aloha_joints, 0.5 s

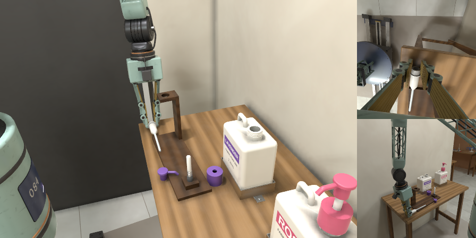R joints -41 50 126 -28 13 159, 480 340 28, -3 -17 -99, 100 0 -3, 24. Torso joints 155. Camera 408 -598 578, 16 84 -51, 97 -23 -7
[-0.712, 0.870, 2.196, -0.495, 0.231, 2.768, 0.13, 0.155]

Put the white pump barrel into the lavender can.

[-0.711, 0.839, 2.180, -0.379, 0.300, 2.663, 0.00, 0.155]
